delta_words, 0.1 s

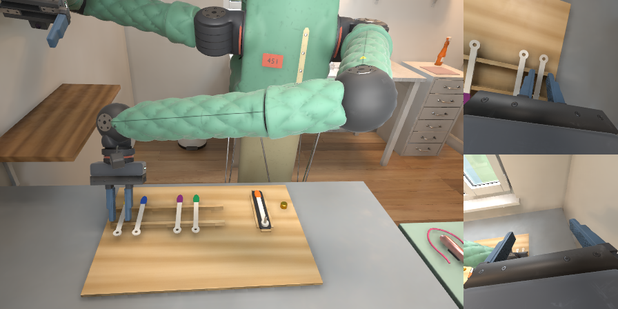R -386 125 572, 4 43 -90, -99 -10 -10, 110. L -228 490 491, 4 88 -47, -100 0 -9, 24. Camera 526, 3 54 84, 100 -5 0

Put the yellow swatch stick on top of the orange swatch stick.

R right 0 tipaway 0 L right 0 close 24
